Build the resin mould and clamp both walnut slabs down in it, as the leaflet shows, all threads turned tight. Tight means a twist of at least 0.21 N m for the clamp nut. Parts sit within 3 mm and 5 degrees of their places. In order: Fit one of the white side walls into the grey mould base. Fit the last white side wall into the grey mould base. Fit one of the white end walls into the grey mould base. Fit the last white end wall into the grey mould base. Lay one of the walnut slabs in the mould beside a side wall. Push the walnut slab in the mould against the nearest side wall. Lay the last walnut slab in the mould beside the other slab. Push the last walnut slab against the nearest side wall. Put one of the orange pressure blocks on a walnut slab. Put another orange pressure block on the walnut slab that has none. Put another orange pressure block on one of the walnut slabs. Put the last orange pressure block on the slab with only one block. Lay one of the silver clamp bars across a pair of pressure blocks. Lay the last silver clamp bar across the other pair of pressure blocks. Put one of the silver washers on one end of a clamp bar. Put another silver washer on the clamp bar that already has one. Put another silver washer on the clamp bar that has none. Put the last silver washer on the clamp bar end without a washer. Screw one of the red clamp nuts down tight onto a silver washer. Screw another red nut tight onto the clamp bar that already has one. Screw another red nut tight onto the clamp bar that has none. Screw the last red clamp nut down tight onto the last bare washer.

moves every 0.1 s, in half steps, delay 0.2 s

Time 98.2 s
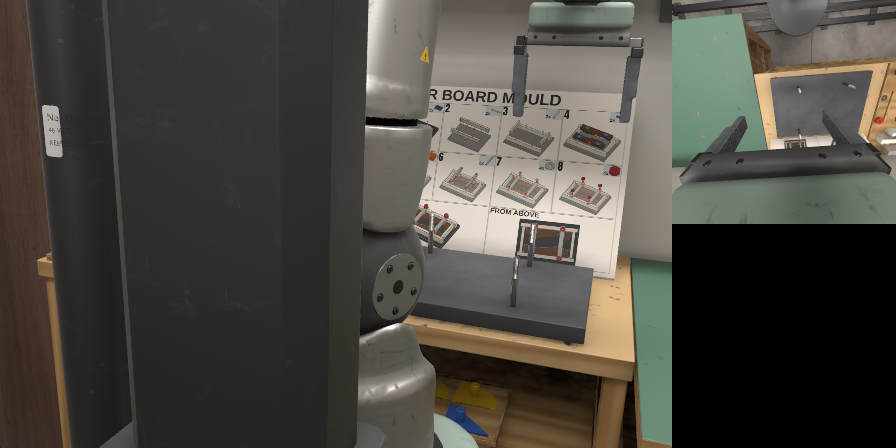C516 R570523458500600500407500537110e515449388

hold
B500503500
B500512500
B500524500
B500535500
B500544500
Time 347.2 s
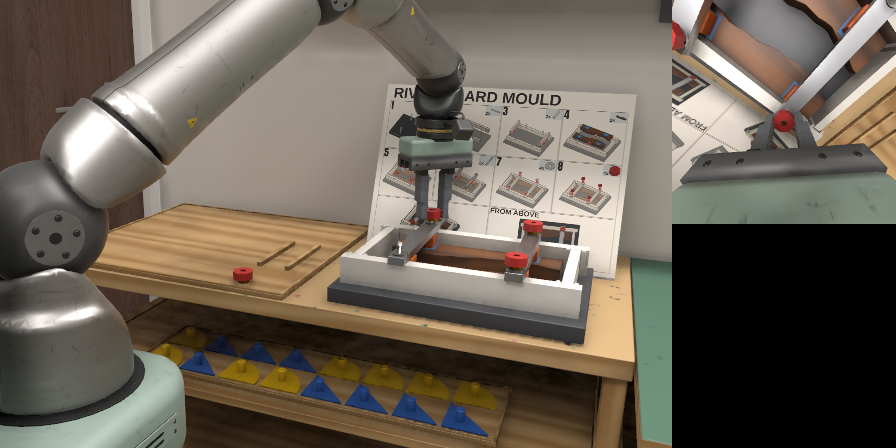C516 R540572522500600500402500483028e492485451

R500500500500610500500
R498500499500612500500
R498500499500612500500
R497500501500610500500
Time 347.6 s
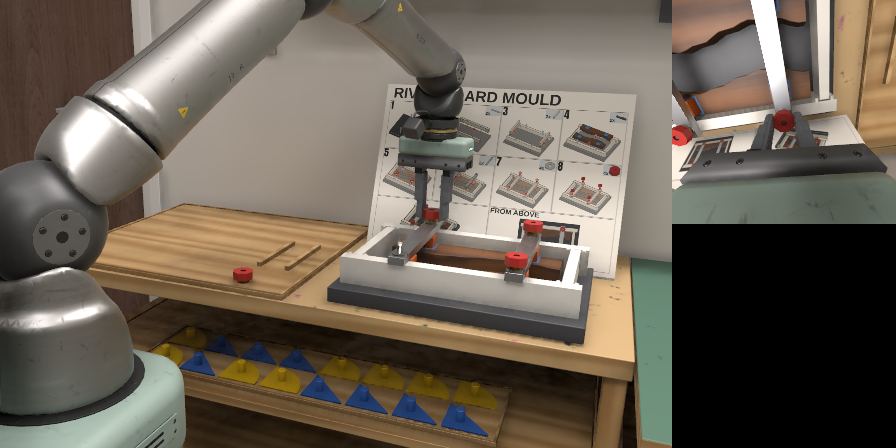C516 R540572522500600500423500563028e487484455

R497500501500610500500
R497500501500612500500e486500515
R497500501500612500500
R497500501500610500500
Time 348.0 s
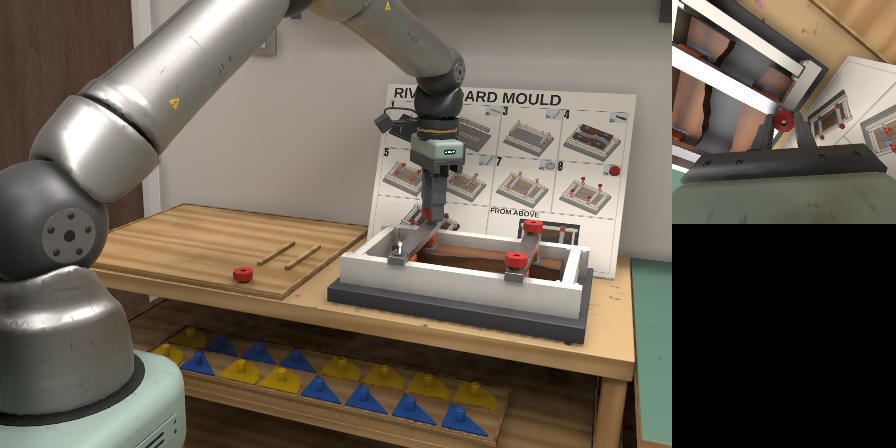C516 R540572522500600500498500600028e482483458

R497500501500610500500
R497500501500610500500
R499500502500612500500
R499500502500612500500
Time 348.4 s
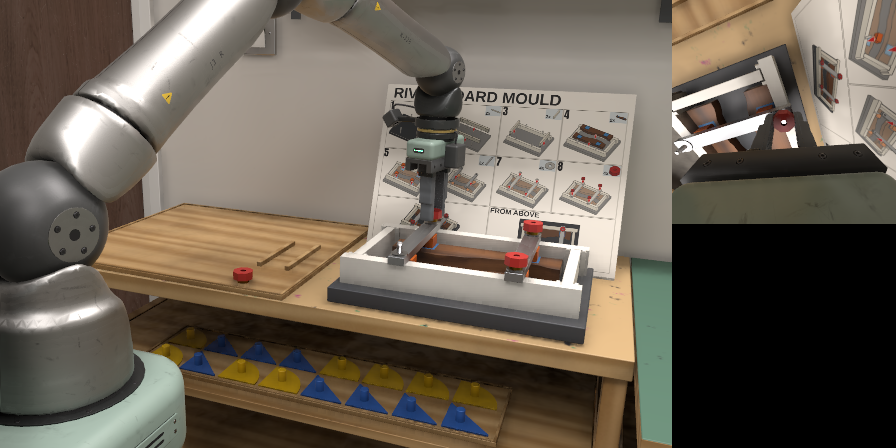C516 R540572522500600500574500567028e478484463

R499500502500612500500
R499500502500610500500
R499500502500602500500
R499500502500564500500
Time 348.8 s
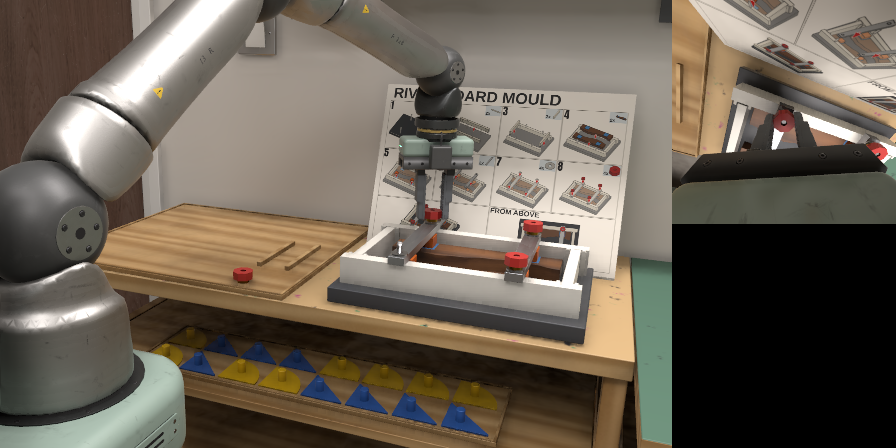C516 R540572522500600500599500487028e473485467

R499500502500522500510
hold
hold
hold
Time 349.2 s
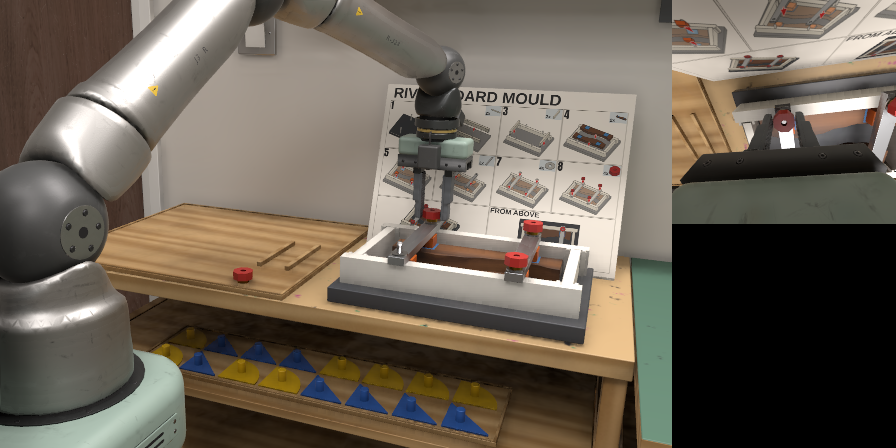C516 R540572522500600500591500459038e472486469

R500502500500492500500
R500502500500452500500
R500500500500410500500
R501498498500394500500
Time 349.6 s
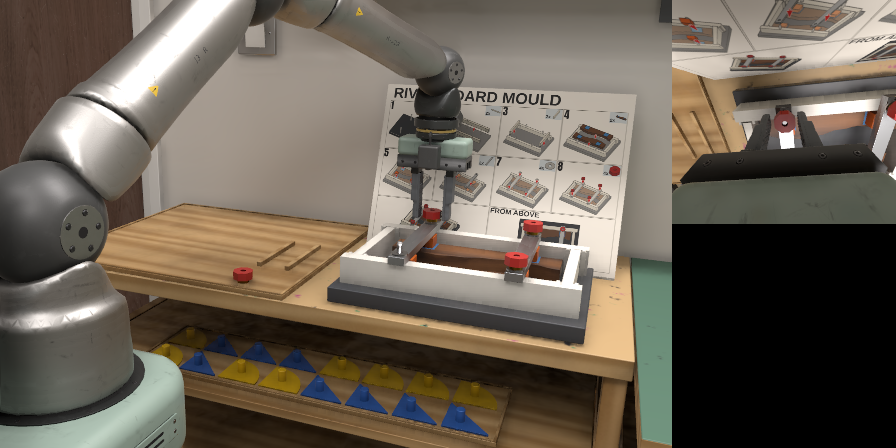C516 R539572522500600500597500474038e473485468

R501500498500392500500
R500500500500392500500
R500500500500392500500
R500500500500390500500e526494475
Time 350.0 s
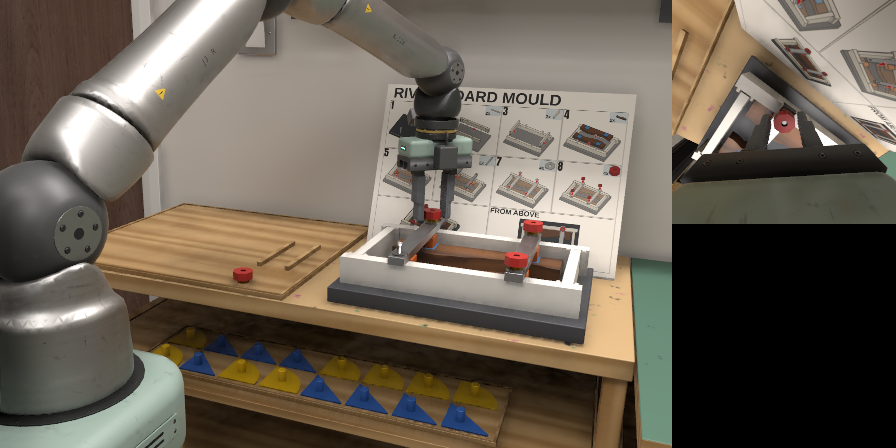C516 R540572522500600500584500554038e476484464

R500500500499390502500
R500500500499392502500
R500500500500392500500
R500500500502392501500
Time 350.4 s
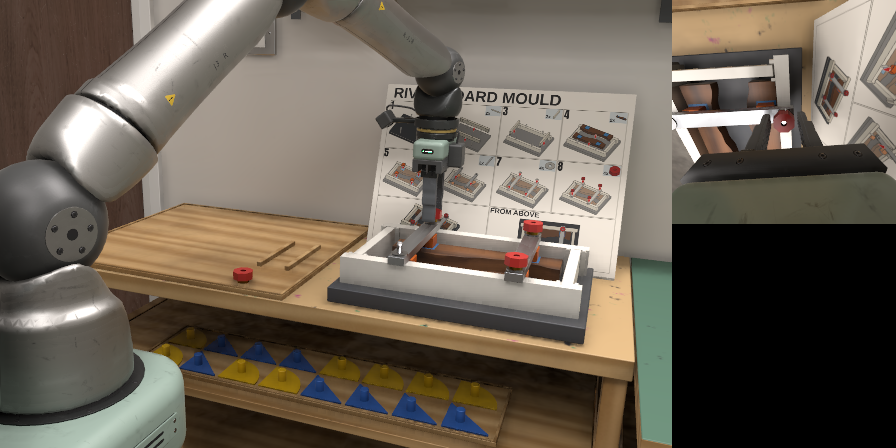C516 R539572522500600500515500599038e482483459

R500500500500392500500
R500500500500390500500
R500500500500390500500
R501500498500392500500
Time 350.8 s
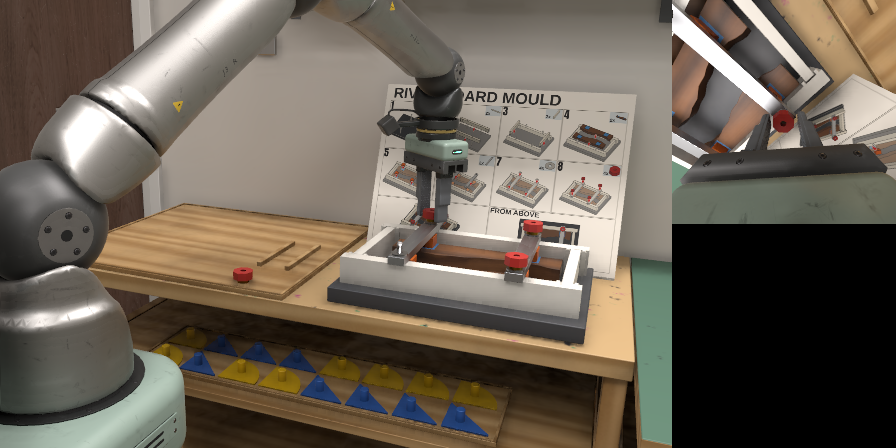C516 R539572522500600500436500577038e486483455

R500500500500392500500
R500500500500392500500
R500500500500392500500
R500500500500390500500
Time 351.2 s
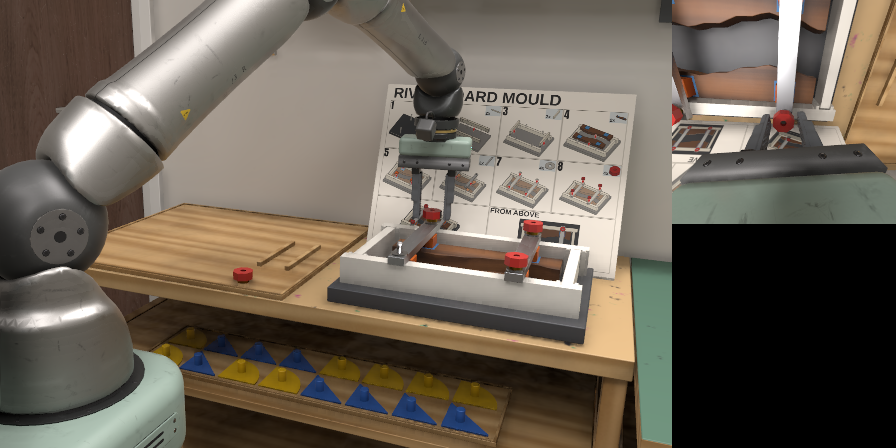C516 R540572522500600500400500503038e490484452

R500500500500390500500e525510481
R500500500500392500500
R500500500500392500500
R499500502500392500500
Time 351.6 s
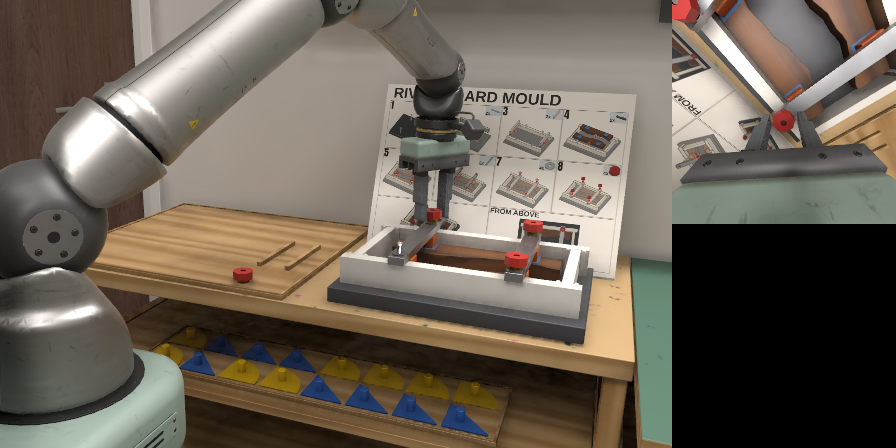C516 R540572522500600500432500427038e495486448

R500500500500392500500
R501500498500392500500
R500500500502400501500
R500502500502438501500
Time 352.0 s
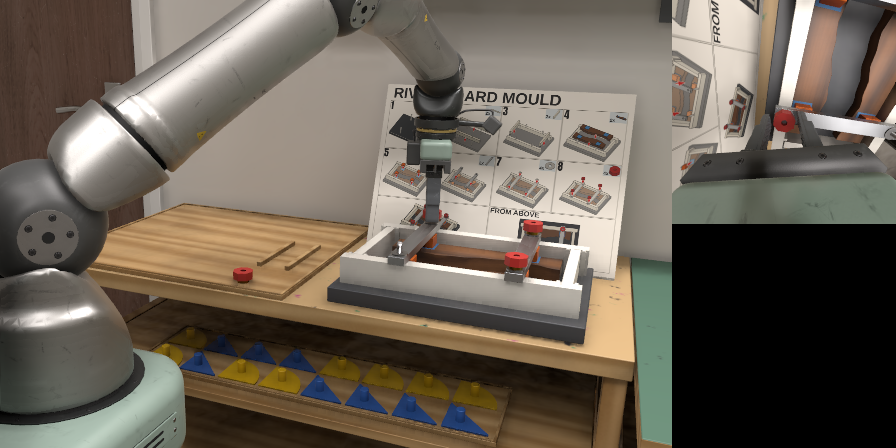C516 R540572522500600500499500400038e498488445

R500502500500478500500
hold
hold
R500498500500502500462
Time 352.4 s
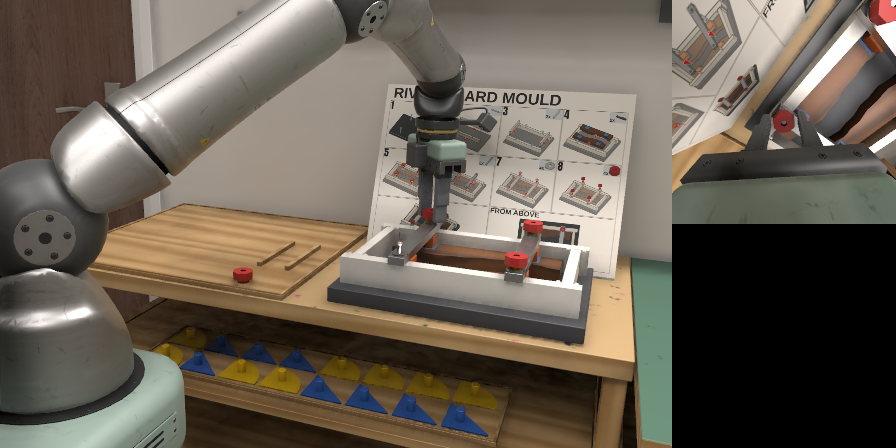C516 R540572522500600500537500407038e501490443

hold
R500500500
hold
R499500502500508500500
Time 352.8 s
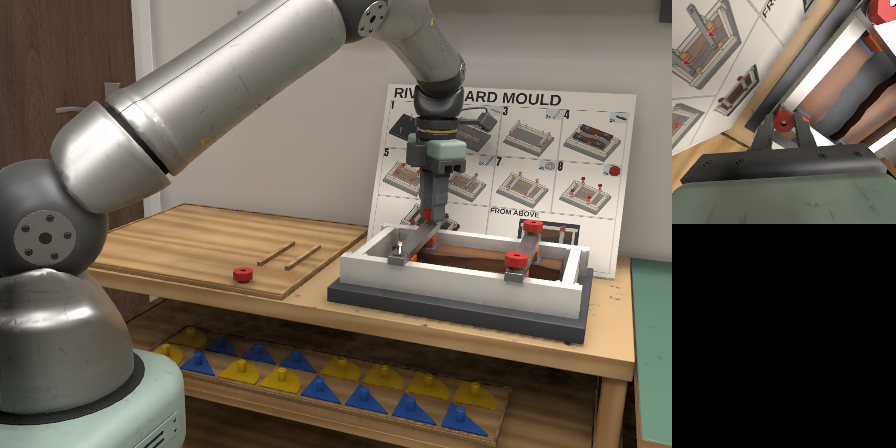C516 R540572522500600500536500407028e501490444

R499500502500550500500
R499500502500594500500e487492509
R499500502500612500500
R499500502500616500500
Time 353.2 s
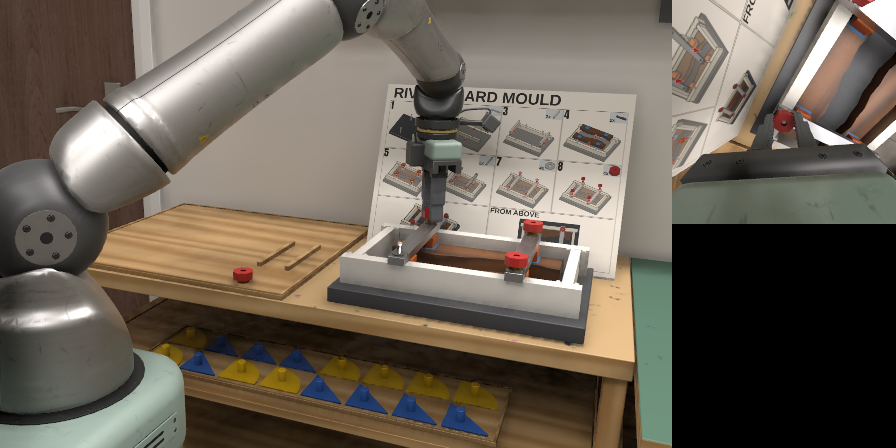C516 R540572522500600500510500401028e500489444

R499500502500616500500
R500500500500616500500
R500500500500616500500
R500500500500616500500
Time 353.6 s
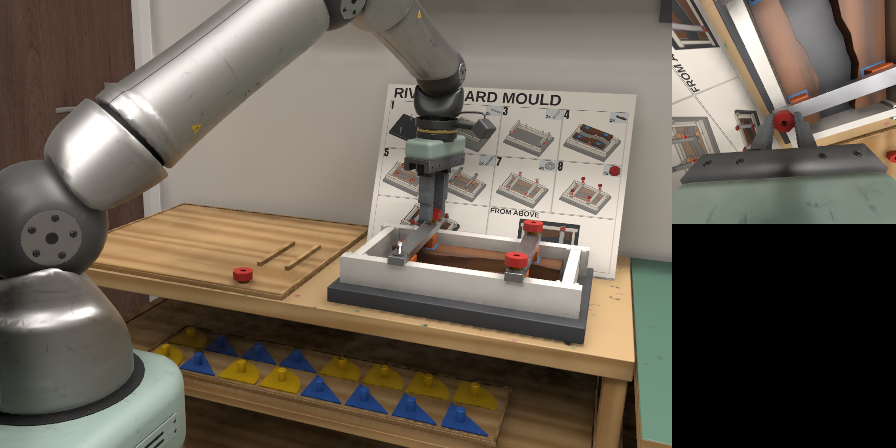C516 R540572522500600500421500438028e494486449

R499500502500616500500
R499500502500616500500
R500500500500616500500
R500500500500616500500e484496514
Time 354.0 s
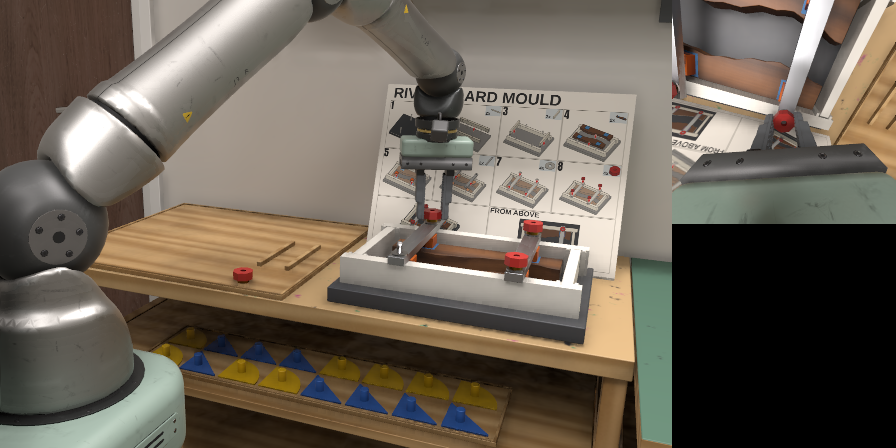C516 R540572522500600500403500523028e489484453

R499500502500614500500
R499500502500614500500
R499500502500616500500
R499500502500616500500
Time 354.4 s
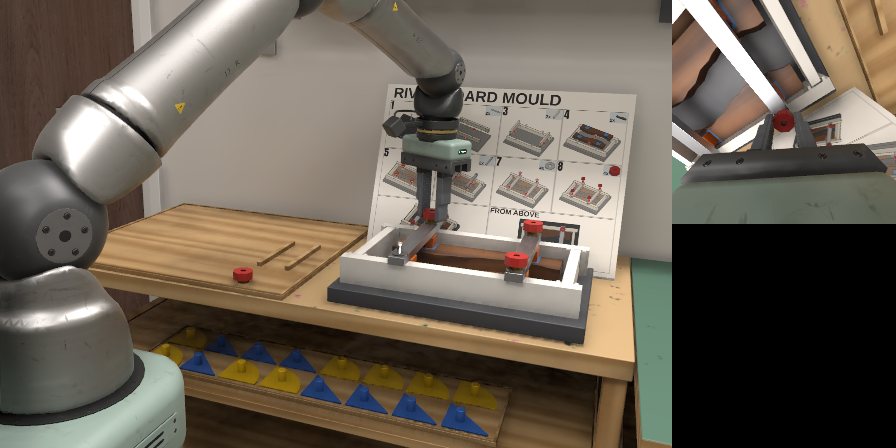C516 R540572522500600500457500590028e485483457

R499500502500616500500
R499500502500616500500
R499500502500616500500
R499500502500616500500
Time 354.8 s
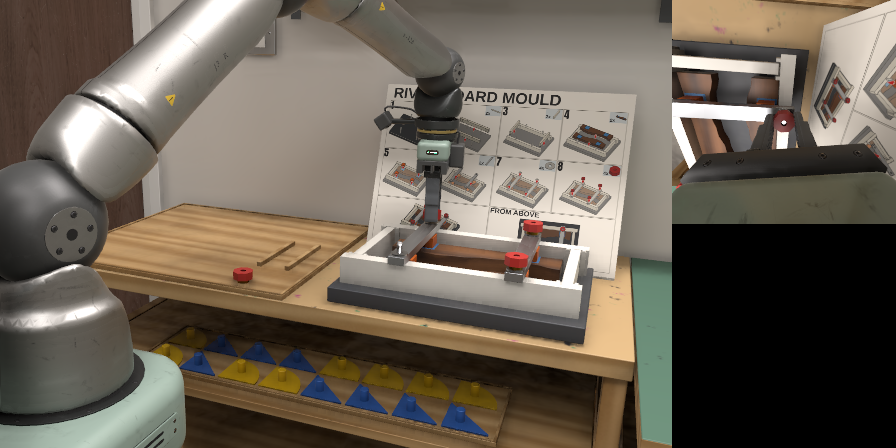C516 R540572522500600500544500590028e480483461

R499500502500616500500
R499500502500616500500
R499500502500616500500
R499500502500606500500e487504513
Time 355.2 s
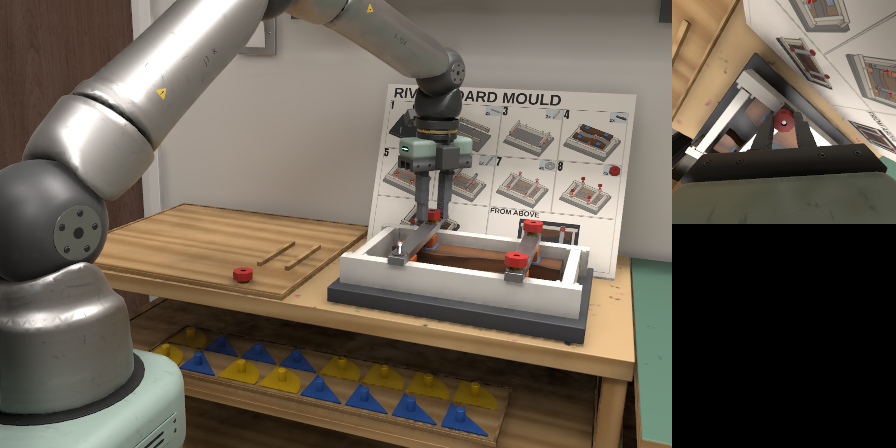C516 R540572522500600500598500521028e475484466

R499500502500566500500
R499500502500522500510
hold
hold
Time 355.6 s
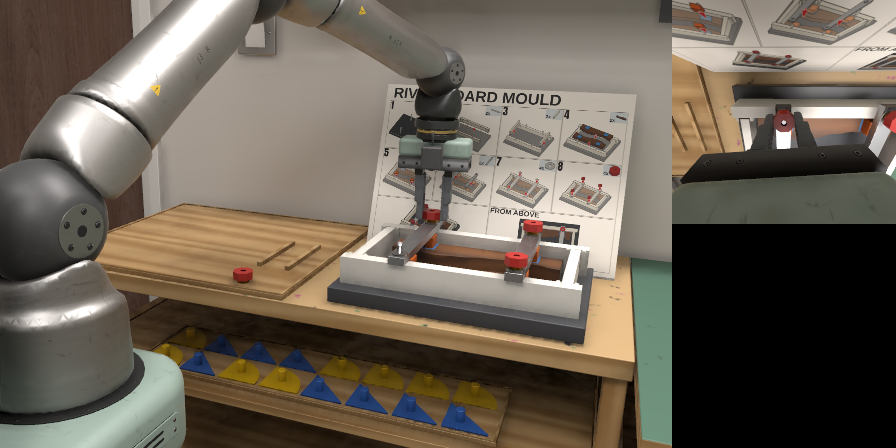C516 R540572522500600500595500469037e473485468

hold
R501502498500492500500
R501500498500452500500
R500500500500408500500
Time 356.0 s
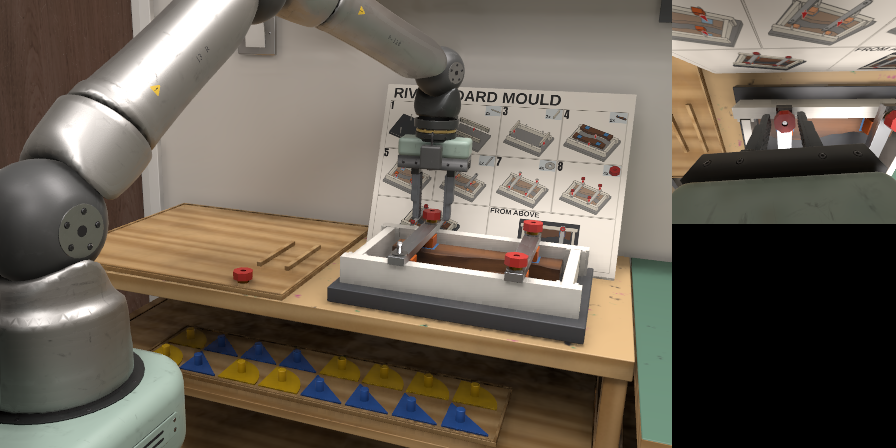C516 R540572522500600500596500472038e473485468

R500500500500390500500
R500500500500388500500
R500498500500388500500
R500500500500388500500
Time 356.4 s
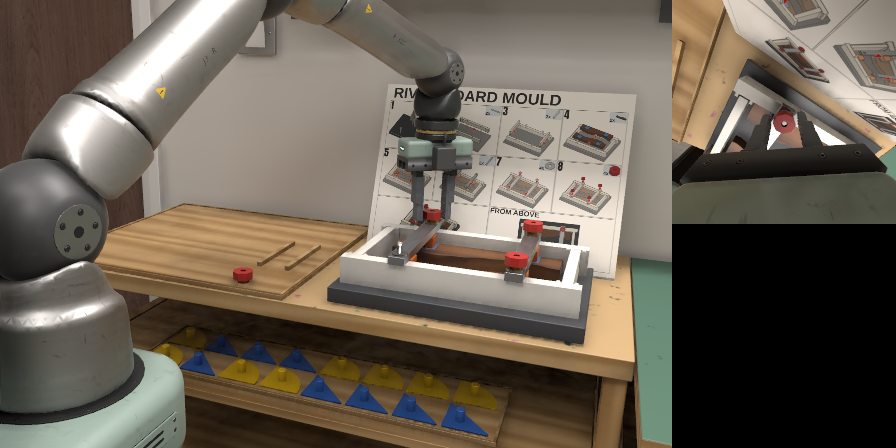C516 R540572522500600500588500548038e477484464

R500500500499388502500
R500500500499388502500
R500500500500388500500
R500500500500388500500
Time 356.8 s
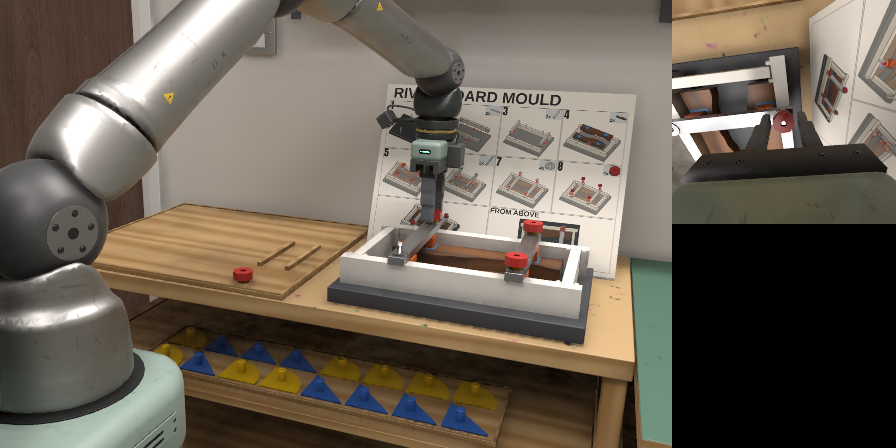C516 R540572522500600500520500598038e481483460

R500500500500388500500
R500502500500388500500
R500500500500388500500e528504476
R500500500499388502500
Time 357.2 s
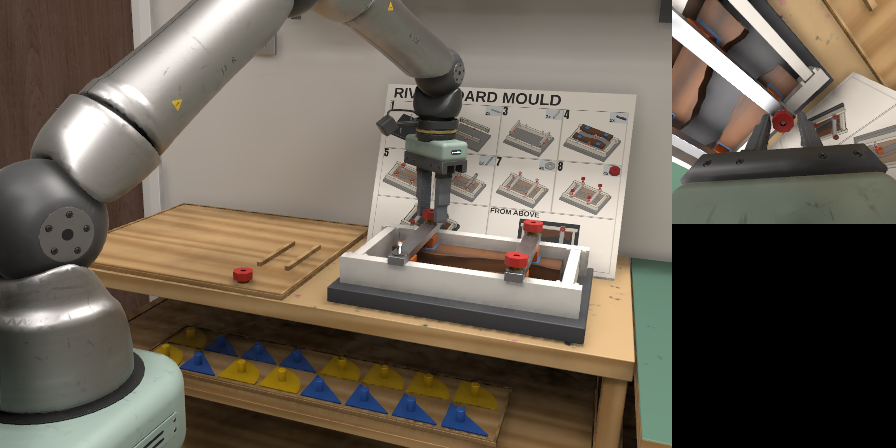C516 R540572522500600500438500578038e485483456

R501500498499388502500
R500500500500388500500
R500500500500388500500
R500500500500396500500
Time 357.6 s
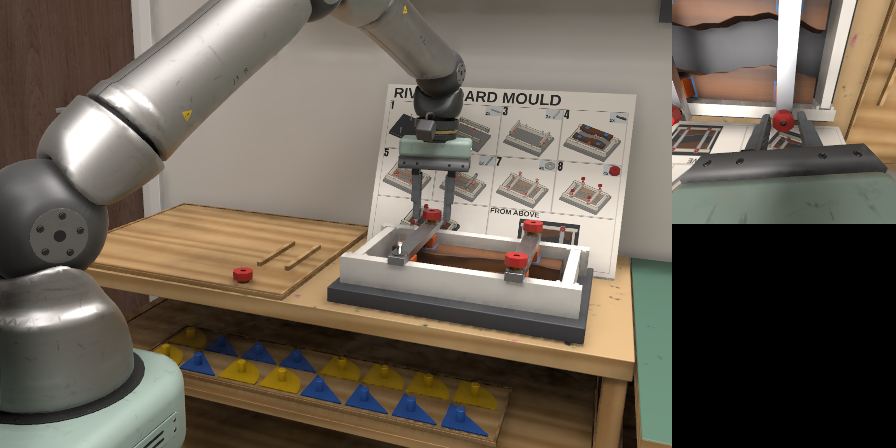C516 R540572522500600500400500503038e491485452

R500500500502436501500
R500500500502478501462
hold
hold
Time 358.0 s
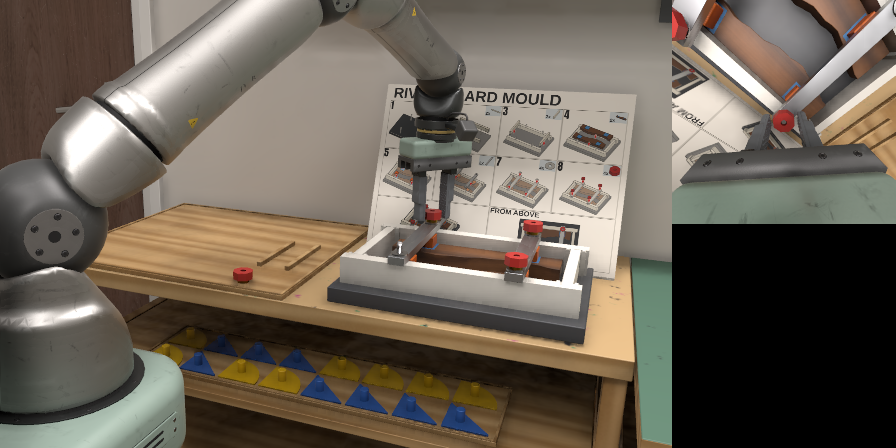C516 R540572522500600500411500454036e494486449

hold
R500500500500510500500
R500500500500550500500
R500500500500592500500
R500500500498610499500
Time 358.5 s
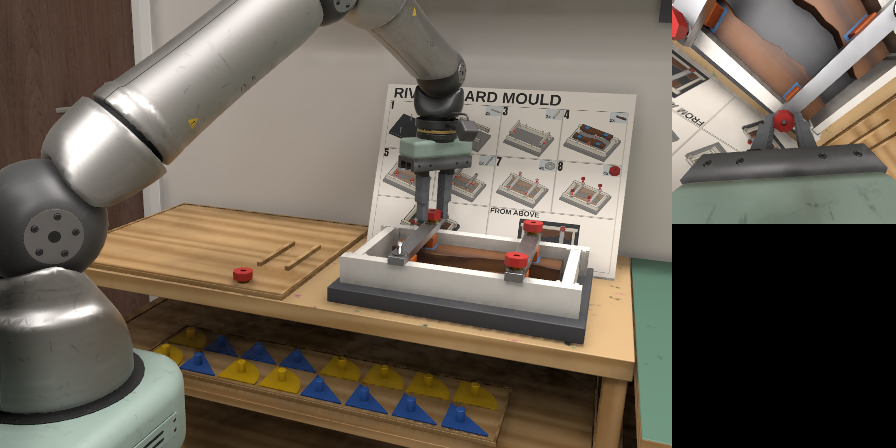C516 R540572522500600500408500461028e493485450

R500500500500612500500
R500500500500612500500
R498502499500614500500
R498502499500614500500
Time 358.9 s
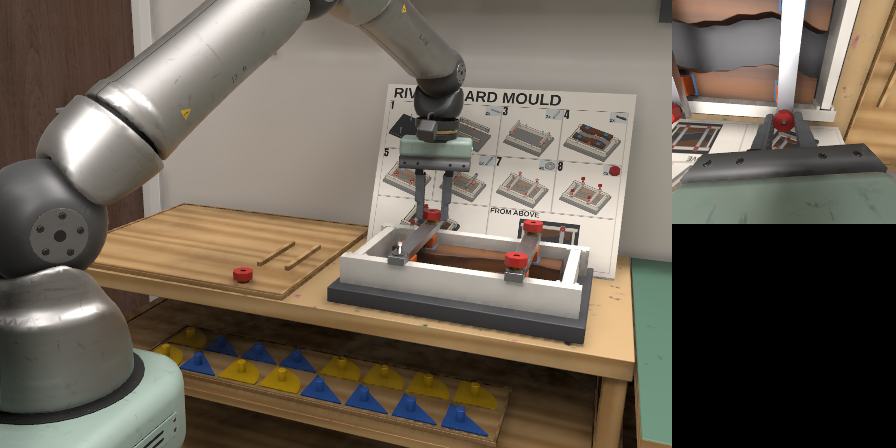C516 R540572522500600500405500532028e489484453

R497502501499612502500e484500514
R497502501499612502500
R497502501499614502500
R497502501499614502500
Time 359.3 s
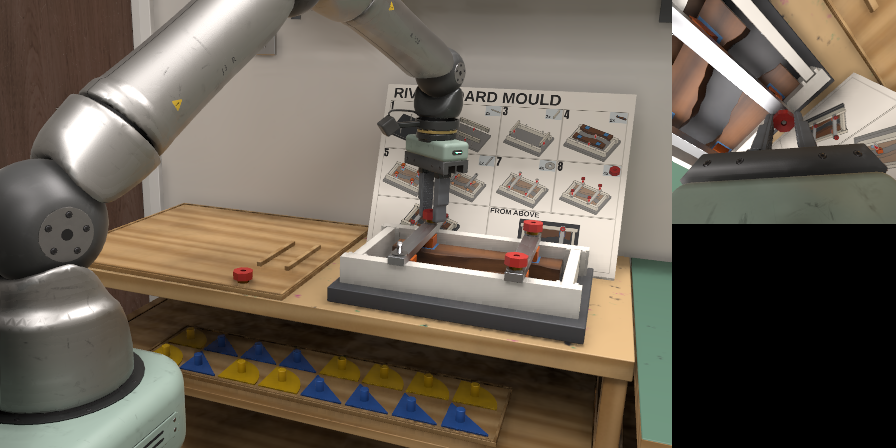C516 R540572522500600500475500597028e483483458

R497502501500614500500
R497502501500614500500
R499502502500612500500
R499500502500612500500
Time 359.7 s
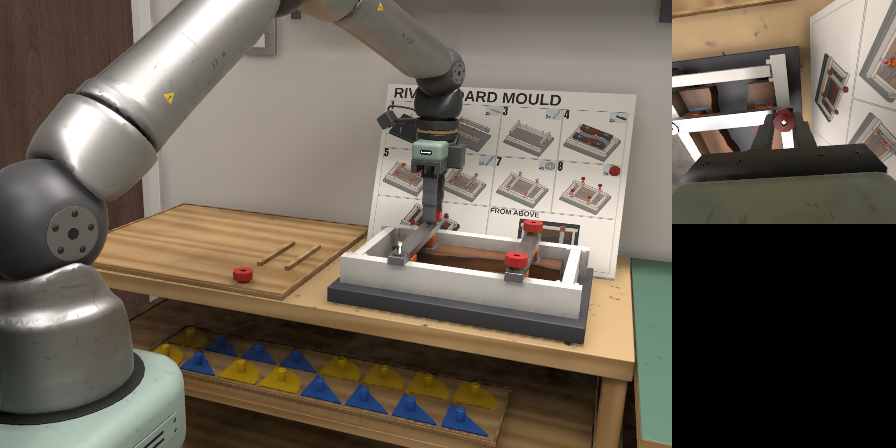C516 R540572522500600500559500581028e478483463

R499500502500610500500
R499500502500588500500
R499500502500560500500
R499500502500534500500
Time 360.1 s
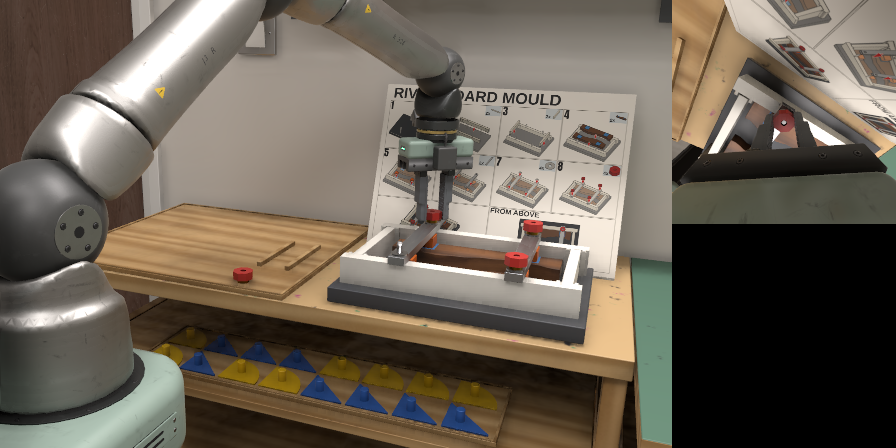C516 R540572522500600500599500511028e474485467

hold
hold
R499500502500502500510
R499500502500502500509
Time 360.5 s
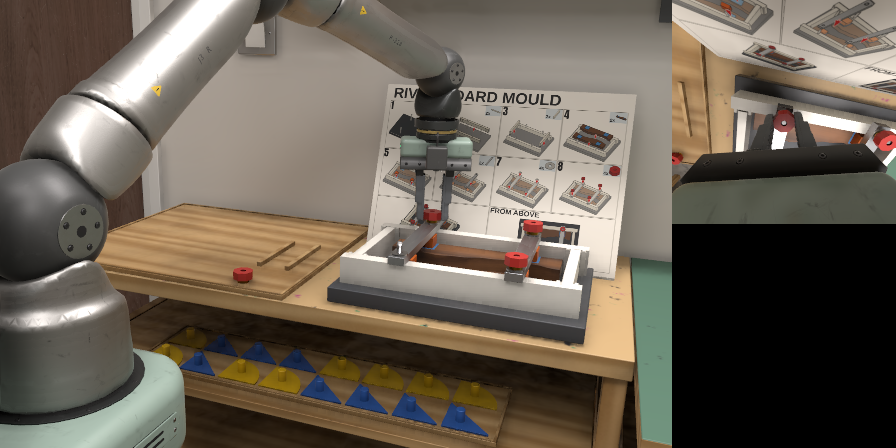C516 R540572522500600500600500492028e473485467

hold
hold
R501498498
R499480497500498500500
